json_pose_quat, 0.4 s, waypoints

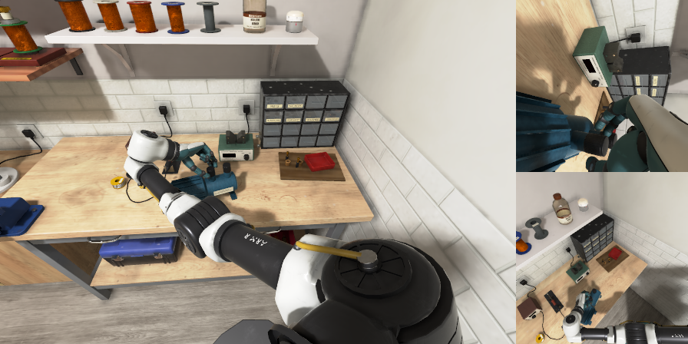R 561 -346 958, -58 -34 -74, 50 -87 0, 35, tips 15 22 124, 24 72 125, 6 72 125, -10 40 66, -22 39 60. Base. Head -46 42. Camera 66 -63 1465, 50 -53 -68, -72 -70 2
{"arm": {"position": [0.561, -0.346, 0.958], "rotation": [0.095, 0.901, 0.241, -0.347], "gripper": 0.035, "thumb": [0.015, 0.022, 0.124], "index": [0.024, 0.072, 0.125], "middle": [0.006, 0.072, 0.125], "ring": [-0.010, 0.040, 0.066], "little": [-0.022, 0.039, 0.060]}, "base": [0.000, 0.000, 0.000], "head": [-0.799, 0.728]}

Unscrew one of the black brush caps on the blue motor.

{"arm": {"position": [0.561, -0.347, 0.957], "gripper": 0.025, "thumb": [0.015, 0.027, 0.124], "index": [0.024, 0.067, 0.125], "middle": [0.006, 0.066, 0.125], "little": [-0.021, 0.039, 0.060]}}
